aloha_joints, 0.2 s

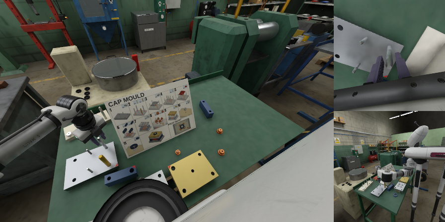R joints -79 101 91 121 -99 -84 -79, 633 126 105, 0 0 -100, 60 -80 0, 26. Torso joints 674. Base. Head -26 47. Camera 242 -34 606, 62 -30 -73, -43 -90 0
[-1.373, 1.769, 1.587, 2.120, -1.730, -1.458, -1.377, 0.24, 0.674, 0.000, 0.000, 0.000, -0.448, 0.817]

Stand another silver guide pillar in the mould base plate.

[-1.380, 1.802, 1.519, 2.104, -1.795, -1.502, -1.363, 0.33, 0.675, 0.000, 0.000, 0.000, -0.448, 0.817]
